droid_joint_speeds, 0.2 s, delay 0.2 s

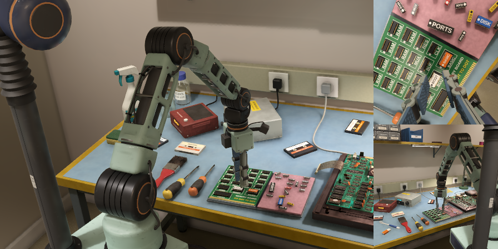R joints -12 39 -8 101 8 41 31, 533 49 885, 0 0 -100, -52 -85 0, 28. Torso joints 377. Base. Camera -585 -769 1815, 65 60 -46, 63 -77 -10

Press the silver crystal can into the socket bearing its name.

[0.46, 0.19, 0.18, -0.39, -0.18, 0.19, -0.92, 0.79, 0.000, 0.000, 0.000, 0.00]
